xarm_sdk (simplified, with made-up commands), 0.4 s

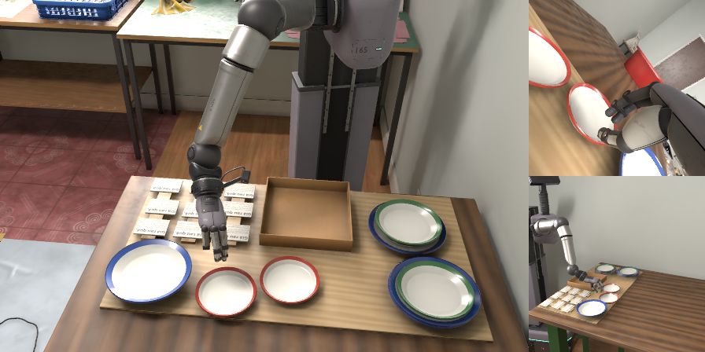R 556 -425 69, 34 0 -94, 94 -1 34, 15, tips 13 25 104, 20 53 105, 6 53 105, -8 34 55. Base. Camera 1228 -450 796, -77 13 -62, 16 99 1
arm.set_servo_cartesian([556.3, -425.4, 68.5, 160.2, 0.0, 89.7])
arm.set_gripper_position(160)
arm.move_thumb(12.9, 25.4, 103.9)
arm.move_index(19.5, 53.3, 105.0)
arm.move_middle(5.9, 53.0, 104.7)
arm.move_ring(-8.3, 34.1, 55.2)
base.move(0.0, 0.0, 0.0)

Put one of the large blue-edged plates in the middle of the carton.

arm.set_servo_cartesian([505.0, -504.2, 82.6, 156.6, -0.3, 87.4])
arm.set_gripper_position(158)
arm.move_thumb(12.7, 25.1, 104.7)
arm.move_index(19.4, 53.1, 105.1)
arm.move_middle(5.9, 53.0, 104.5)
arm.move_ring(-8.3, 34.1, 54.5)
